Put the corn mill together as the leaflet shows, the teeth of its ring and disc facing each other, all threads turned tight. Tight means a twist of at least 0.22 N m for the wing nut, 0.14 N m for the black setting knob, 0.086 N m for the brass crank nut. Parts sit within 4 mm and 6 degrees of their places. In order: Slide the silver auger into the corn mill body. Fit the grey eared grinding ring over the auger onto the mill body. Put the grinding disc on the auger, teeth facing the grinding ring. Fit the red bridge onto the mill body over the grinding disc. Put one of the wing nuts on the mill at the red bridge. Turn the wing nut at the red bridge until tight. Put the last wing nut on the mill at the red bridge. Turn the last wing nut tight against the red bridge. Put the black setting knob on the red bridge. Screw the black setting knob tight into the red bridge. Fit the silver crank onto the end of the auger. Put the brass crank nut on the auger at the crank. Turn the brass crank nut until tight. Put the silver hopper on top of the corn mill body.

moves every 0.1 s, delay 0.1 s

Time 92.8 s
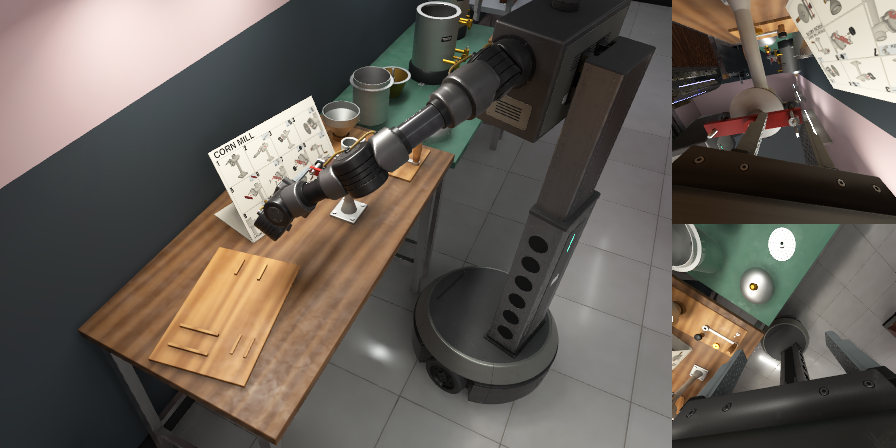C544 R635679688500600500594500534110e694596702 L492730544547500588417465544047e519677482

L515496492494500488500
L512505493493500487500
L509510495493501487500
L505512497493501488500
L502512500493500488500
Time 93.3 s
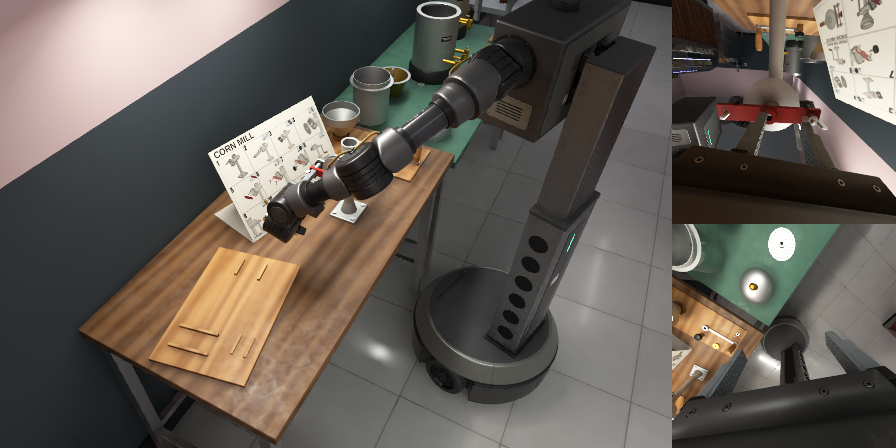C544 R635679688500600500594500534110e694596702 L496731542548500588413488547047e520677480

L498514501492500487500
L497516502492501487500
L494508503496501492500
hold
hold
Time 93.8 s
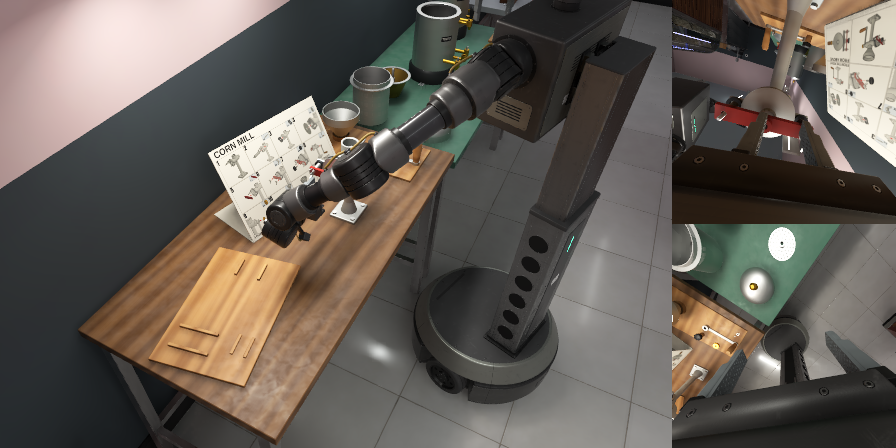C544 R635679687500600500594500534110e694596702 L495736542548499588412506548046e519680484

hold
L494498504497500495500
L488496507494500491500
L487491508493499488500
L489486507493499488500
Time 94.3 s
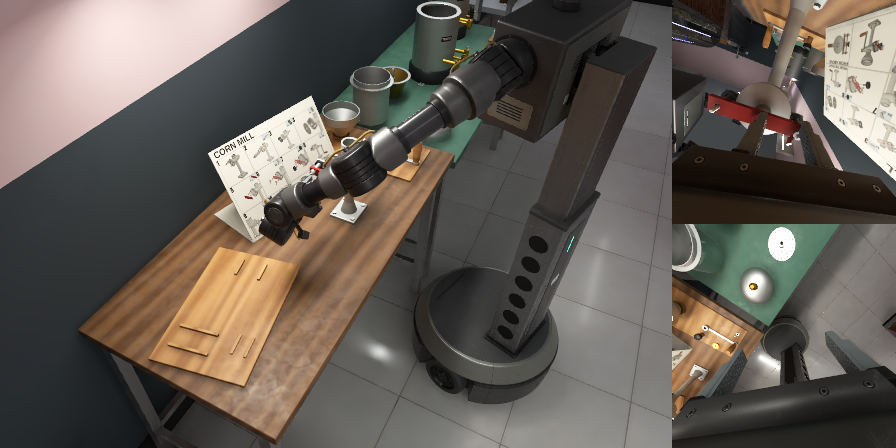C544 R635679687500600500594500534110e694596702 L492734544548500588413517547046e517680487

L493483504493500487500
L494483504494500488500
L494494505
L493506508499500497500
L495510506
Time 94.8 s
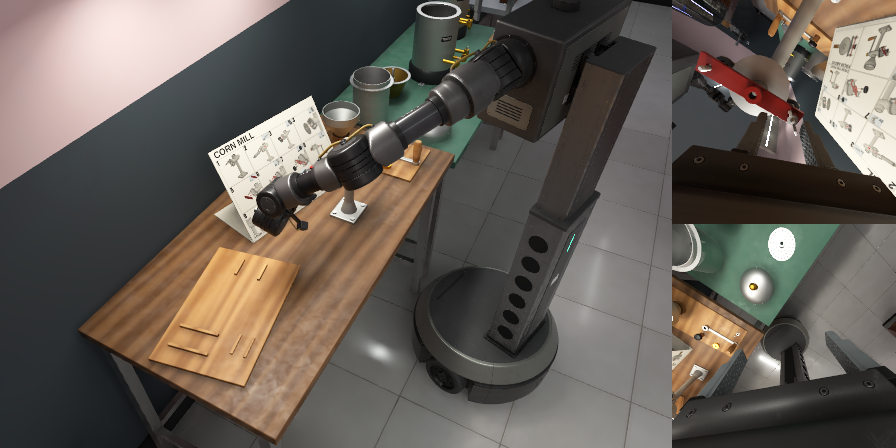C544 R635679687500600500594500534110e694596702 L489729546548500588417534545046e516677487

L497506503
L499501499
hold
hold
L501499501
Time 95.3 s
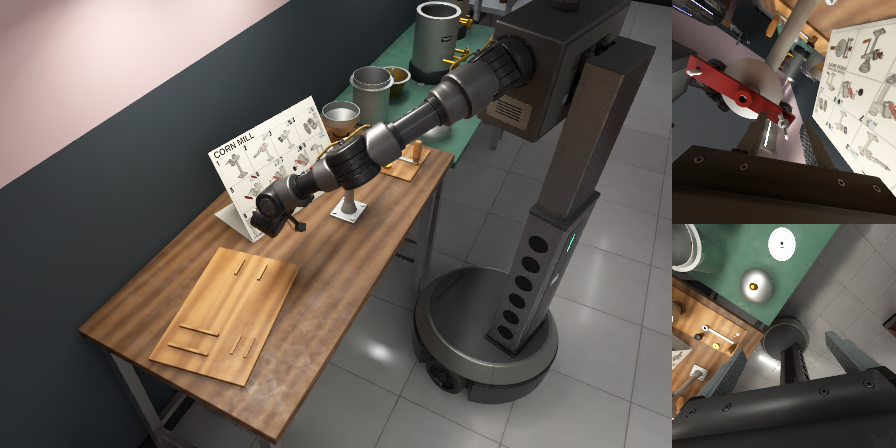C544 R635679687500600500594500534110e694596702 L488731547548500588418534545046e515679491

L500500501500500500460
L500500501500500500460
L500500500500500500460
L500500500500500500468
hold
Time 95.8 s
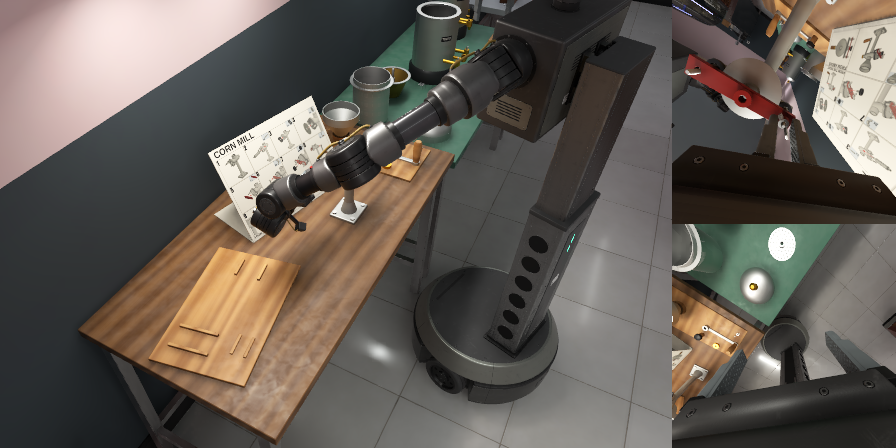C544 R635679687500600500594500534110e694596702 L488731548548500588418534545014e515679491

hold
L500500500501500502500
L500500500505500510500
L499500500510500519500
L500500500513500524500
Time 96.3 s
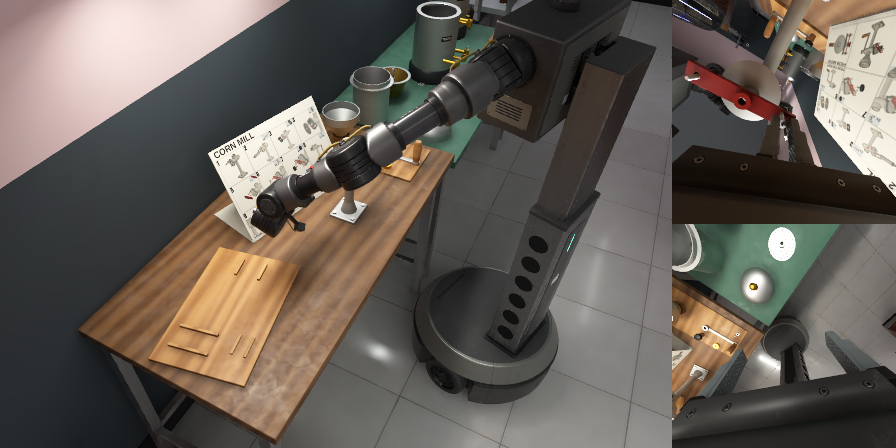C544 R635679687500600500594500534110e694596702 L488731548548500588414521547013e515679490

L500500500514500525500
L500500500514500525500
L500500500514500525500
L500500500514500526500
L500500500513500525500
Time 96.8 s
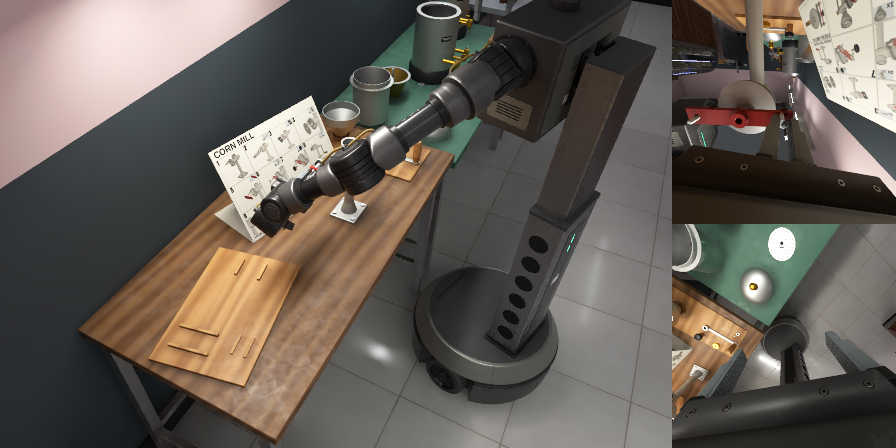C544 R635679687500600500594500534110e694596702 L488731548548500588416472546013e517680487

L500500500513500525500
L500500500514500525500
L500500500514500526500
L500500500514500525500
L500500500513500525500
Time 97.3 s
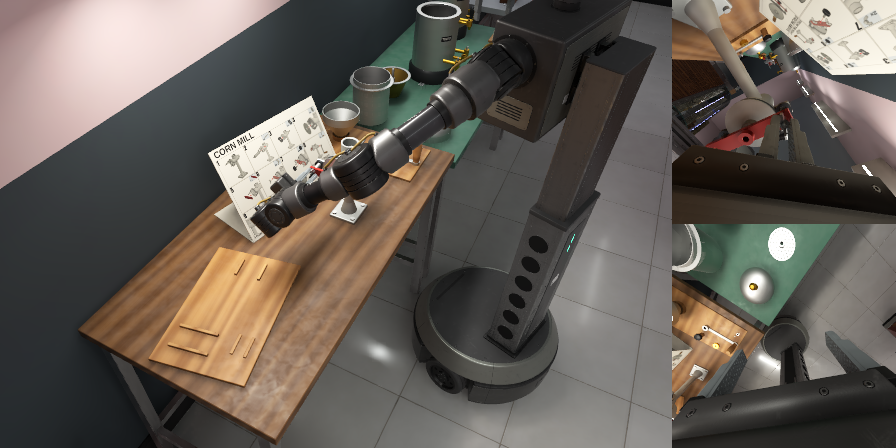C544 R635679688500600500594500534110e694596702 L488731548548500588437430534013e519681485

L500500500513500525500
L500500500513500525500
L500500500514500525500
L500500500514500525500
L500500500513500524500
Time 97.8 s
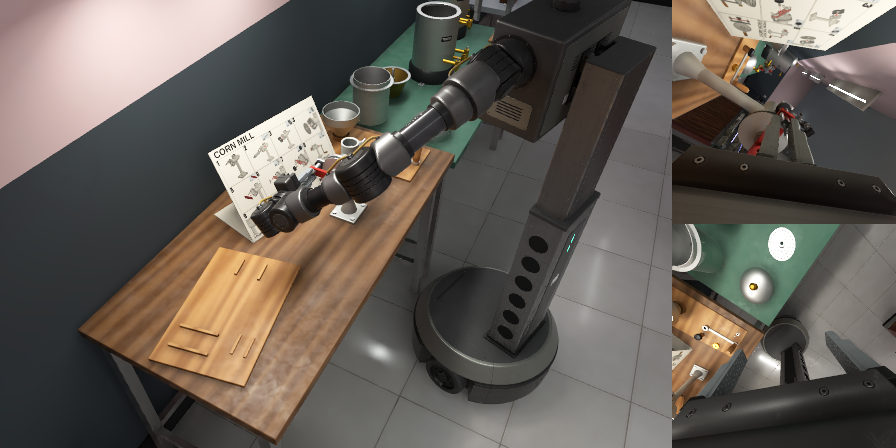C544 R635679688500600500594500534110e694596702 L488731548548500588473405515013e521683484

L500500500510500520500
L500500500498500496500
hold
hold
hold
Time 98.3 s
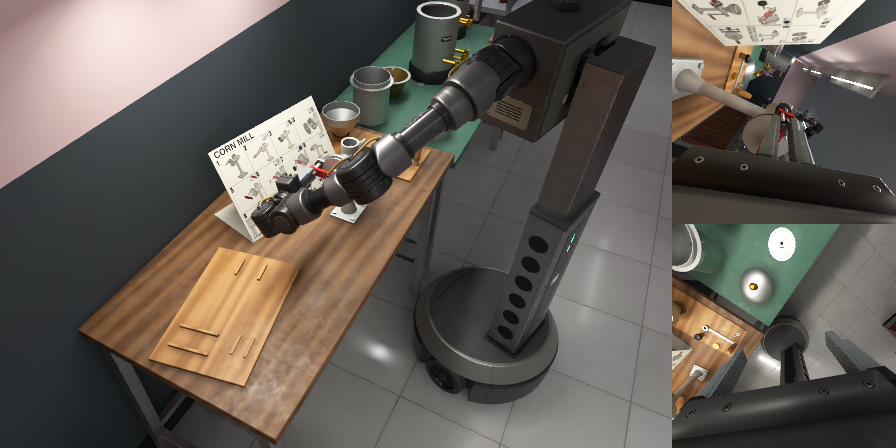C544 R635679688500600500594500534110e694596702 L488731548548500588478403512013e521684484

hold
L500500500499500499533
hold
hold
L501500500500500500500
hold
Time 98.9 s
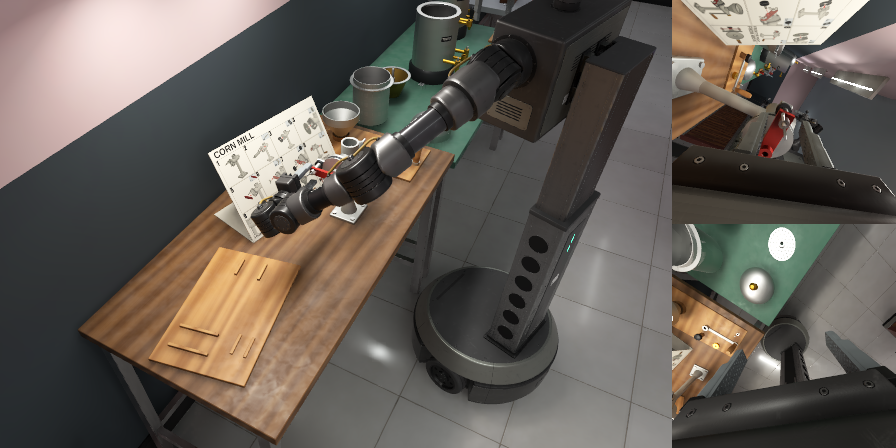C544 R635679688500600500594500534110e694596702 L488732548548500588478403512046e521684484

hold
L500499500499500497500
L500500500491500483500
L500500500482500467500
L500500500476500457500
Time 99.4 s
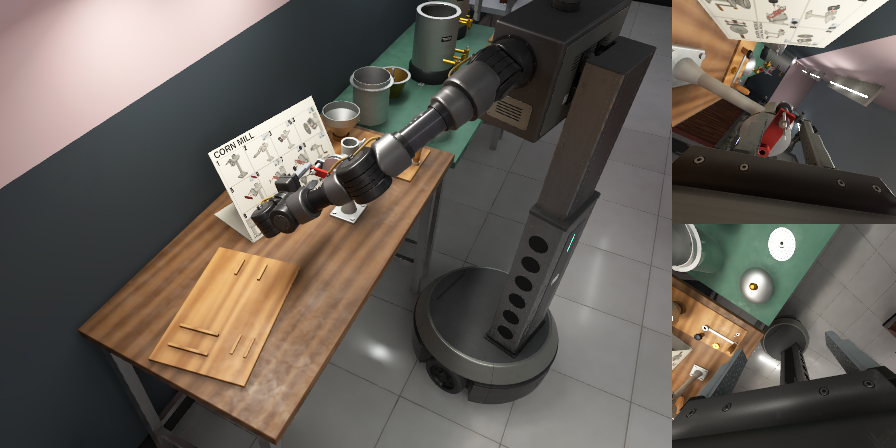C544 R635679687500600500594500534110e694596702 L488732548548500588464409519046e521683484

L500499500475500455500
L500500500476500455500
L500500500477500458500
L500500500485500472500
L500499500494501489500
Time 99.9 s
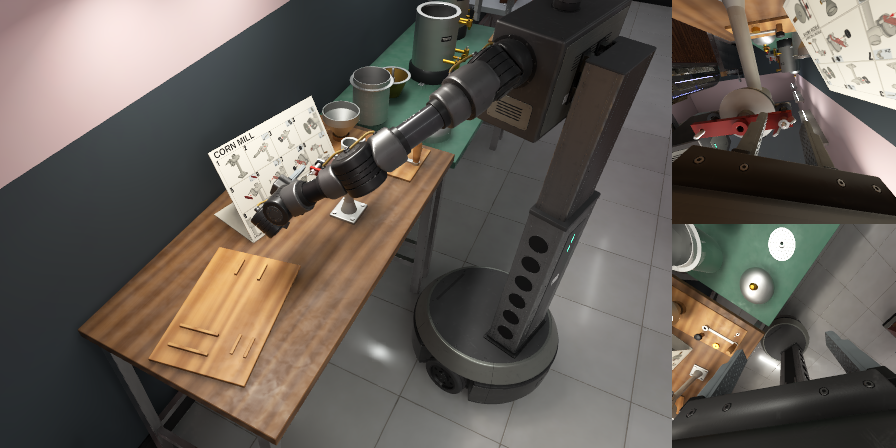C544 R635679688500600500594500534110e694596702 L488731548547500588415473546046e518680486

L501500500499501498500
hold
L500500500
L497499495500500500490
L492499486
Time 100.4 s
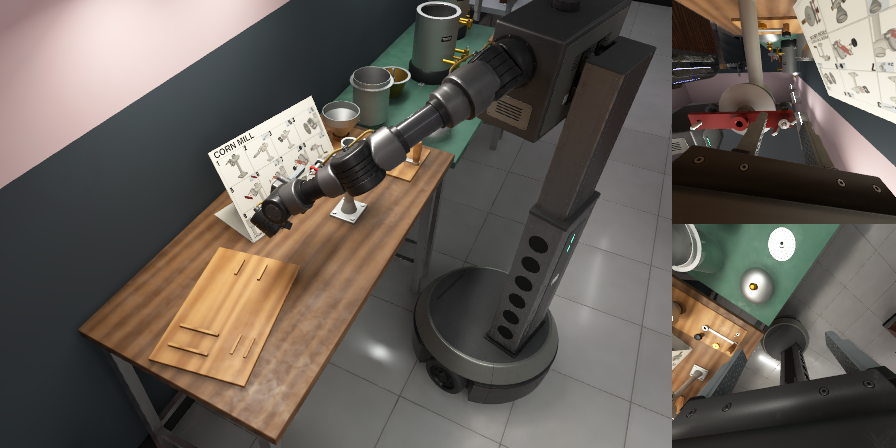C544 R635679688500600500594500534110e694596702 L488731547548500588415475547046e517680487

L483495479498500502500
L471487476495499504500
L472477489493500507500
L486469513494501507500
L504467534496502507500
